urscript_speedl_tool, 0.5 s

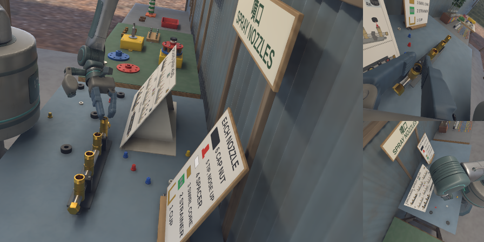R -172 524 914, 37 44 -82, -87 -15 -47, 19. Base. Camera 1460, 8 48 87, 99 -16 0

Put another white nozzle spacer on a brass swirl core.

speedl(in_tool([-0.011, 0.015, -0.131, -0.38, -0.05, 0.21]), a=5)
rq_move(202)
set_base([0.000, 0.000, 0.000])
